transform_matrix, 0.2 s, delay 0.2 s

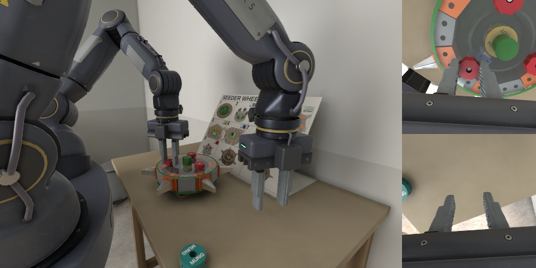R 428 -284 101, 0 0 -100, 96 -28 0, 38. L 348 21 90, 0 0 -100, 65 -76 0, 26. Base. Camera 175 -487 300, 47 85 -24, 87 -49 -2
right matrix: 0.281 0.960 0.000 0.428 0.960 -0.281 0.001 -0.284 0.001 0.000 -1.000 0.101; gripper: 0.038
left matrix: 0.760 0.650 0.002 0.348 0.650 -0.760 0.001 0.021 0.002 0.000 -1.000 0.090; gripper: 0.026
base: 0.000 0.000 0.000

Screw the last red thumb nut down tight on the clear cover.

left matrix: 0.969 -0.247 0.001 0.348 -0.247 -0.969 -0.001 0.022 0.001 0.000 -1.000 0.087; gripper: 0.000
